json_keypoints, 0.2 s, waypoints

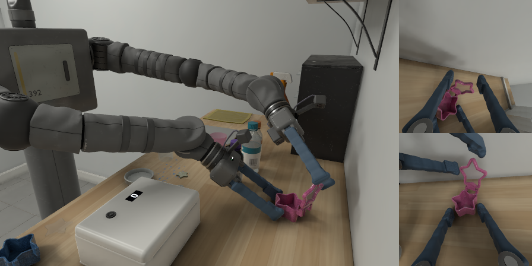R 782 102 20, 78 26 -57, 32 -95 0, 60. L 870 115 106, 70 -46 -55, -9 -82 57, 60. Camera 920 -419 385, -51 78 -35, 84 55 0
{"right": {"points": [688.8, 70.6, 89.0, 769.4, 140.3, 20.6, 794.9, 64.1, 20.3]}, "left": {"points": [785.8, 169.7, 171.8, 866.0, 81.9, 128.4, 873.1, 147.6, 82.8]}}

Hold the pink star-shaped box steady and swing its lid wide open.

{"right": {"points": [686.3, 68.0, 91.1, 766.8, 137.7, 22.7, 792.3, 61.4, 22.3]}, "left": {"points": [783.3, 172.1, 173.8, 863.6, 84.3, 130.4, 870.5, 150.1, 84.8]}}
